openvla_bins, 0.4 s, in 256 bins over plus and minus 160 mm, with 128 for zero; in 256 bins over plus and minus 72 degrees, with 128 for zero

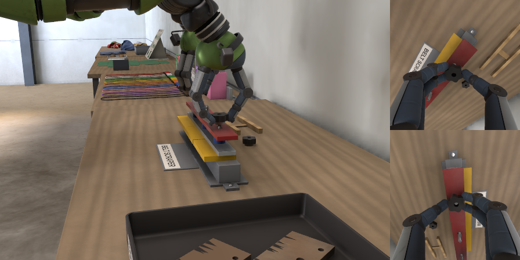R 48 -28 778, 2 97 25, -98 6 -17, 22, tips 0 -20 144, 12 20 146, -12 20 145. L 8 -96 987, 1 97 25, 74 -18 65, 23, tips 0 20 144, 12 -20 146, -12 -20 146. Base. Camera 280, -1 -97 -25

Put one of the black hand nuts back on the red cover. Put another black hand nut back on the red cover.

128 130 128 128 128 128 16 128 127 129 128 127 127 128 128 128 128 131 128 128 128 128 16 128 128 128 128 128 128 128 128 128 128 128 128
